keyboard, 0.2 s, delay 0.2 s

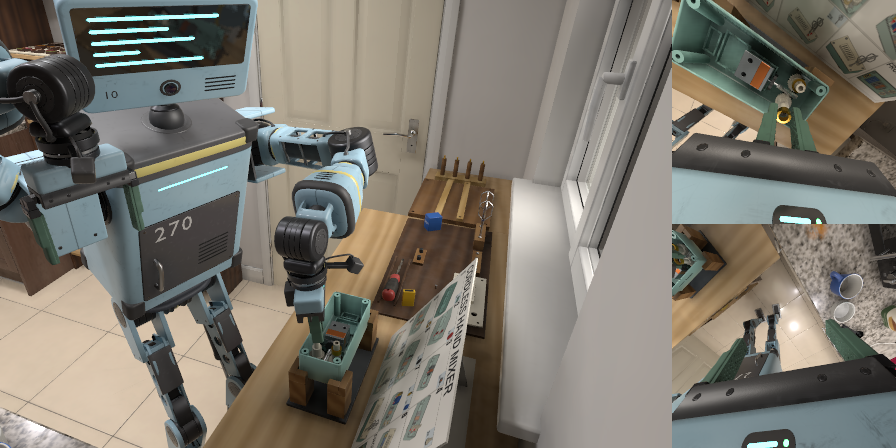R -334 343 546, 0 100 0, -66 0 -75, 110. L -24 603 637, 12 99 1, 0 1 -100, 19. Base. Camera 760, 1 50 87, 100 -2 0

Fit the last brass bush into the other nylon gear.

L> f3 x19
